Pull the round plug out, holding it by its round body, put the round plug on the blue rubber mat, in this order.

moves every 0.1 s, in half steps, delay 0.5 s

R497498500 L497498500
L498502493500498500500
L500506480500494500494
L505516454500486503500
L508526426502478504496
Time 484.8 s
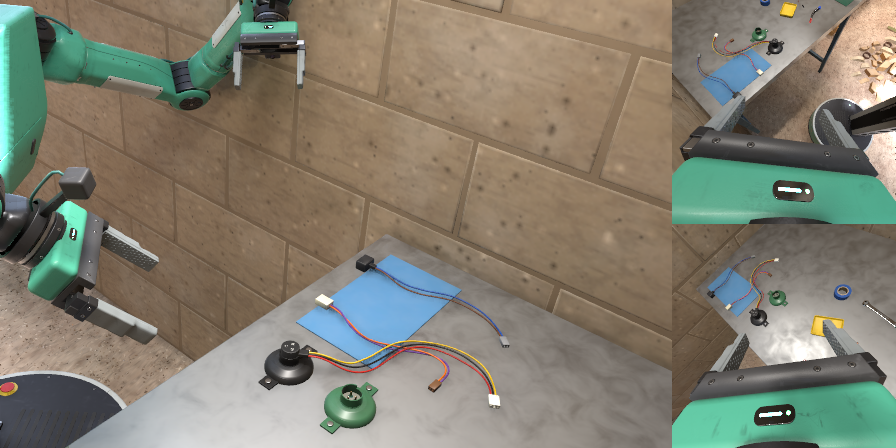C532 R457622399573565520520507402110e359651355 L478616556505566425401512503110e423646633

L510532407504474505500
L510534403502472504495
L510536400502470504500e528518446
L510536403502470504495e530518437
L510536400502470504500e532516431
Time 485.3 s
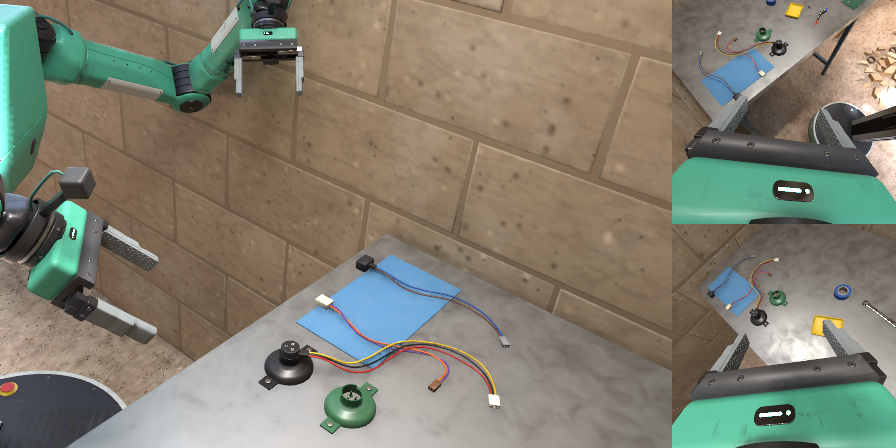C532 R457622399573565519520507402110e359651355 L479618549510566426401510496100e424647631

L512536401502470504495e530514430
L512538401502470504500e529512424
L512538404502472504495e527510420
L510540403502470504500e525510416
R498498503 L511540406504470505496e523510412
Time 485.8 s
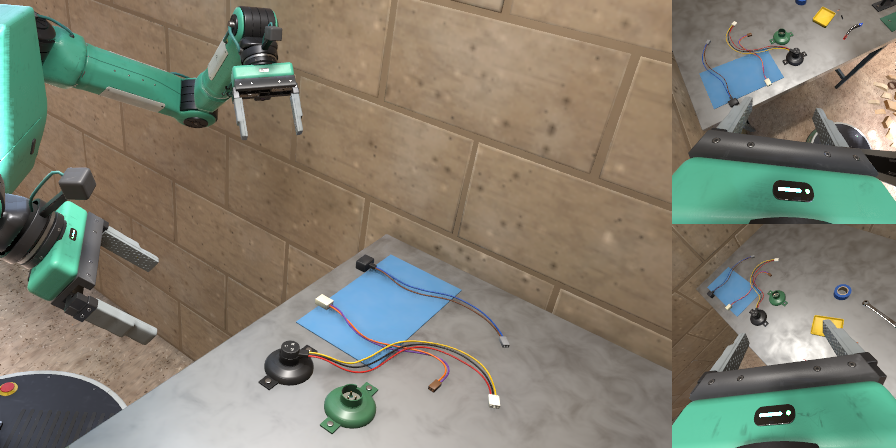C532 R457622399573565519520507402110e359651355 L483628522525569432404506471090e431651619

L512542407504470505500
L512544404502470504495
L512544407502470504500
L511546408502470504495
L513548410502470504500
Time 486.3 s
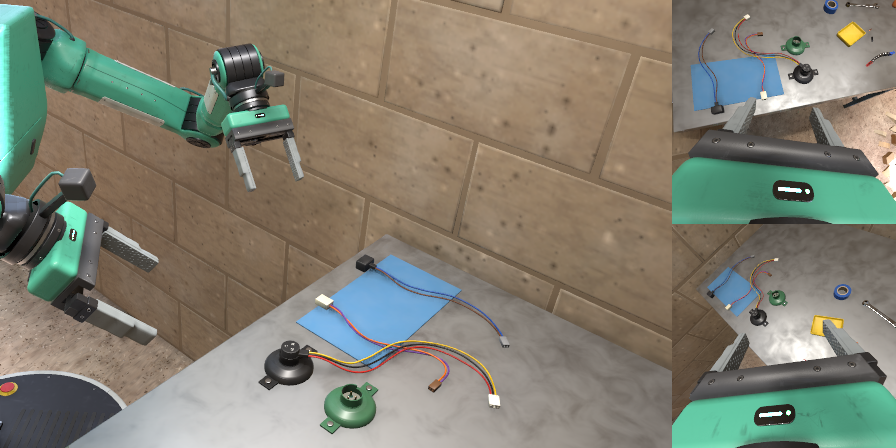C532 R457622399573565519519507402110e359651355 L487639496538572442415503447076e439654599

L513548412502472504496
L513552412504472505500e506472415
L515558416504472505497e516446429
L516554435502474504500e518440443
L515550454500478503500e514448455
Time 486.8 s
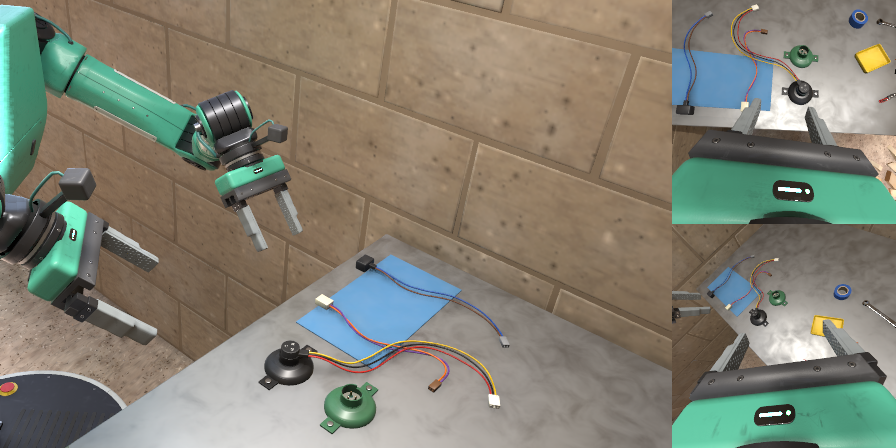C532 R457622399573565519519507402110e359651355 L491651471548576456432501427066e443656574

L512540471500484503500e508462469
L510528487502490501500e504474481
L504514498e502488491
L500504503500498500500e501494498
Le500500497
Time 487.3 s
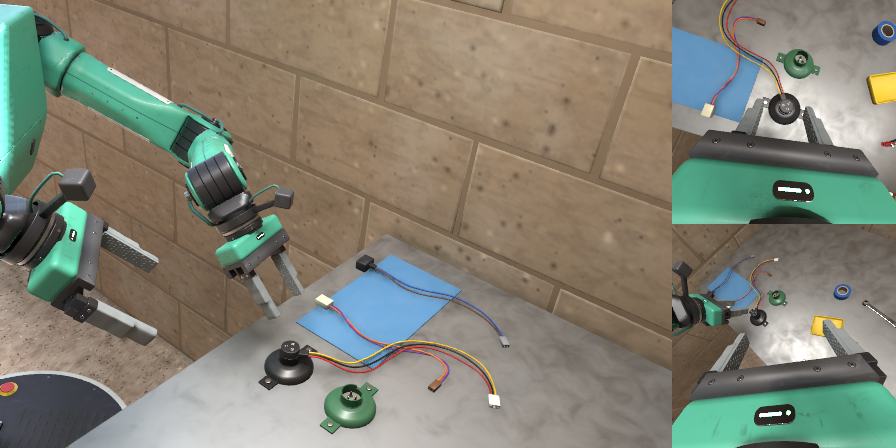C532 R458623399573565520519507402110e359651355 L495666449553579471452500412059e445647554

hold
L499498502500500500497
L499502502
L500510500498500499492e503494500
L503524500e502496501
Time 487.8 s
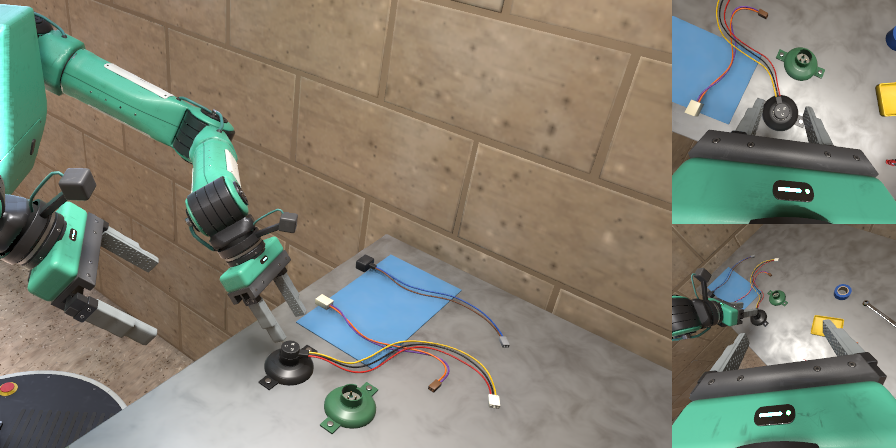C532 R457622399573565520520507402110e359651355 L497672446555580475458500409059e447641550

L506532499500500500495
L504536498
L504534498
L503524500
L503514500497502500500
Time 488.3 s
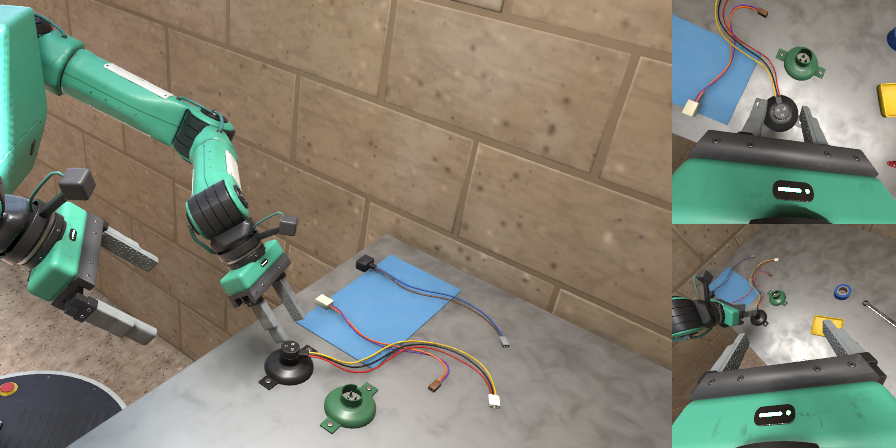C532 R457622399573565520520507402110e359651355 L498675446555580475458500409049e447641550

L500506500
L499500502500500500500
hold
L499498502500500500460
L498498503500500500460
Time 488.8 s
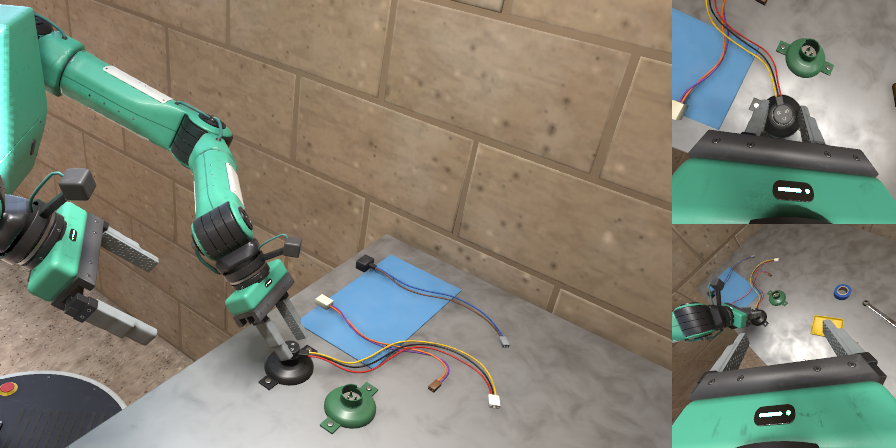C532 R457622399573565520520507402110e359651355 L499682445555580475458500409044e446644549

L498498503500500500466
hold
hold
hold
L496494502
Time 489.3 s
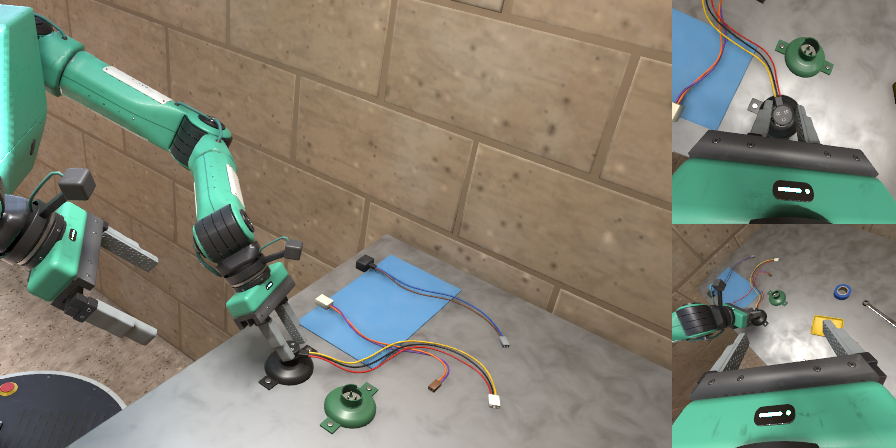C532 R457622399573565520520507402110e359651355 L499683445554580474457500409030e445644549

L496488502
L496482502
L496476502
L496464502
L496456502
L496454502
L498472503
L500478503
L499482502
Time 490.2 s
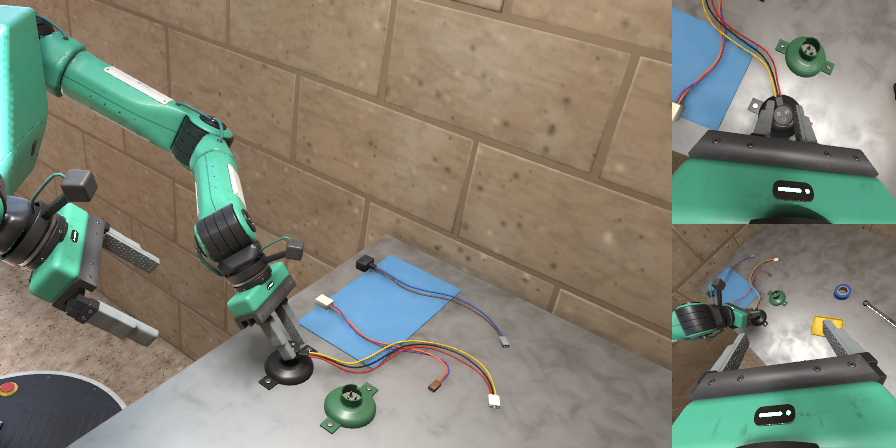C532 R458623399573565520520507402110e359651355 L499683445553581475458500409029e446644549

hold
hold
hold
hold
hold
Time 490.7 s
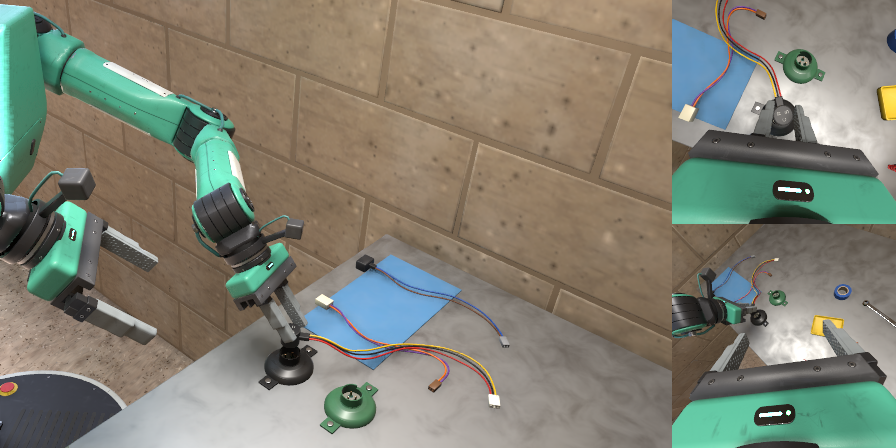C532 R458623399573565520520507402110e359651355 L499674445554580474457500410029e447640549

L498496503
L501494508
L507492518
L518488536
L530486557
L538488573
L542496581
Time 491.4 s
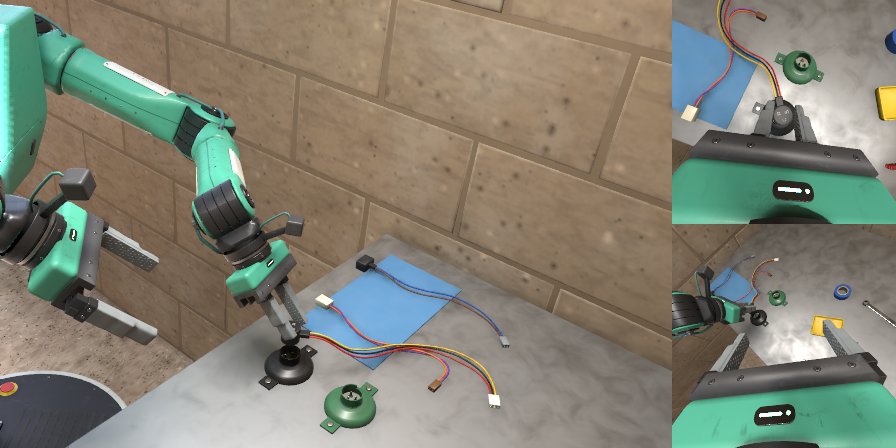C532 R457622399573565520520507402110e359651355 L499672445554580474457500410029e447639549

L543508580
L539524574
L528540559
L518552539
L510552520
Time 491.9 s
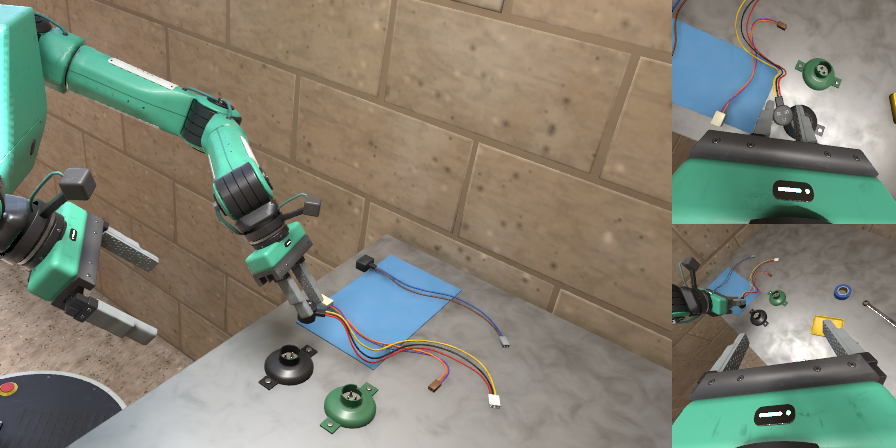C532 R458622399573565520520507402110e359651355 L506670458554580474457500410029e449638559

L504546511
L499534504
L498522503
L498508503
hold
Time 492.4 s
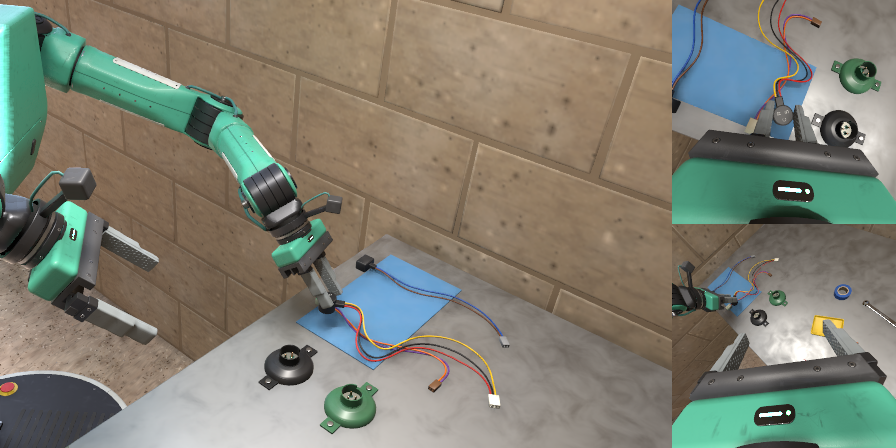C532 R457622399573565520520507402110e359651355 L514680473554580474457500410029e449642572

hold
L497500500
hold
L499500502500500500523
hold
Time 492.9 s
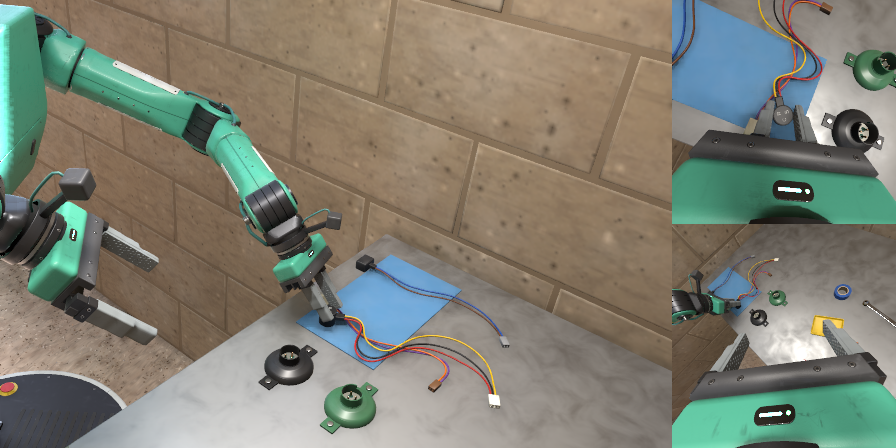C532 R457622399573565520520507402110e359651355 L515687474554580474457500410029e447646573

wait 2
L496490502
L496478502
L492456504498500499508
L484430508
L476410512500500497508
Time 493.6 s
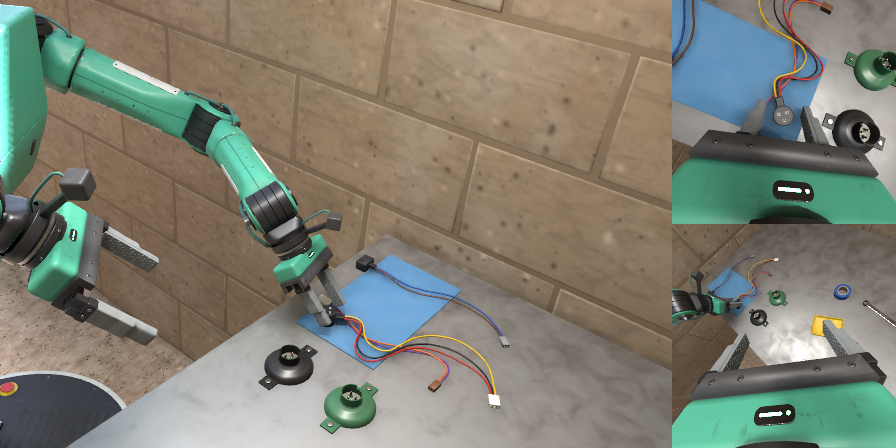C532 R458623399573565520520507402110e359651355 L515687474554580474458500409052e447647573

L467398518500500497500
L467412518500500497503
L474436515498500499500
L483466510
hold
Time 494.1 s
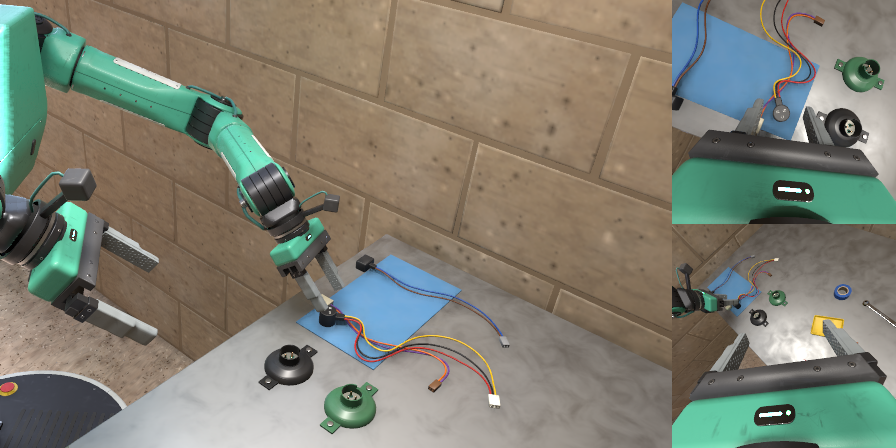C532 R458622399573565520520507402110e359651355 L513676475555579474457499410067e448643575

hold
hold
hold
hold
L498496503
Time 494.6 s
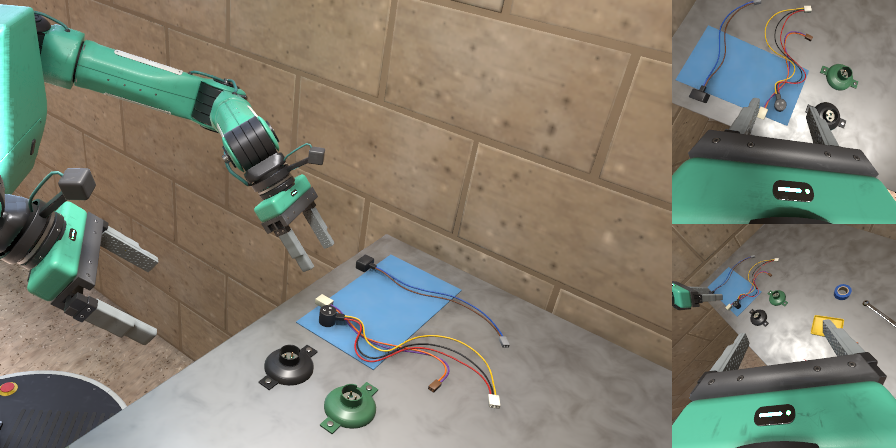C532 R457622399573565520520507402110e359651355 L506660478556578473457499410070e450636580

hold
L498496503
L496496502
hold
hold
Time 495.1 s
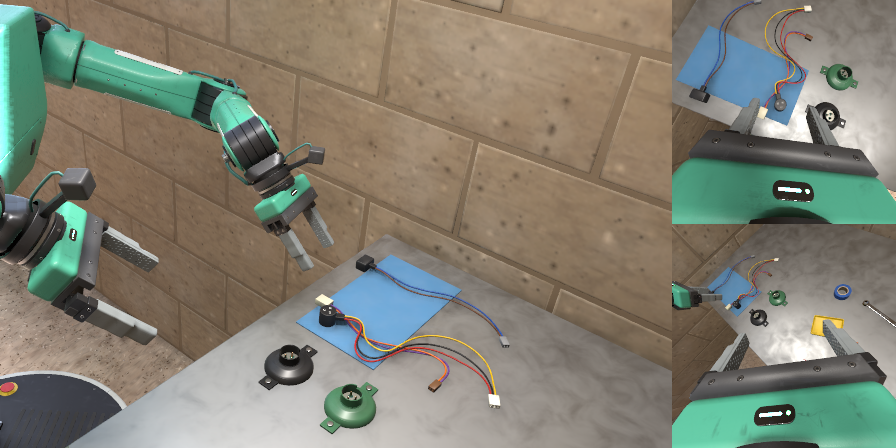C532 R457622399573565520520507402110e359651355 L507660478556578473457500410070e450636580

hold
hold
hold
hold
hold
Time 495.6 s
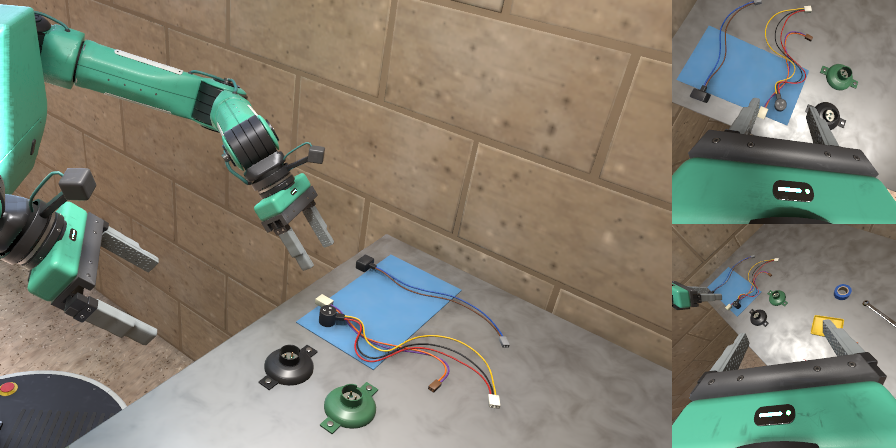C532 R457622399573565520520507402110e359651355 L506659478556578473457500409070e450636580

done
